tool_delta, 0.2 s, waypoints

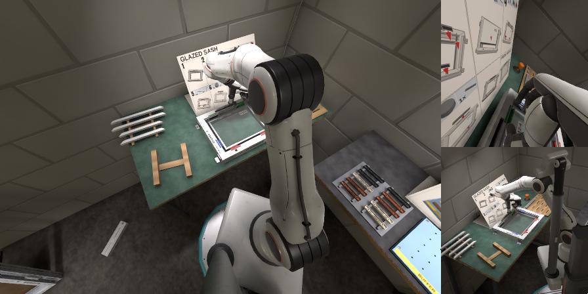R 110 637 634, 7 100 -6, 87 -4 48, 34, tips 21 28 162, 22 105 163, 9 62 105, -14 57 91, -31 56 82. Base. Camera 698, 0 87 48, 100 0 0

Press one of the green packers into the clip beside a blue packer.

R494473487511513499506t501495510i500501509m500500500r500500502l500500502 B500500500
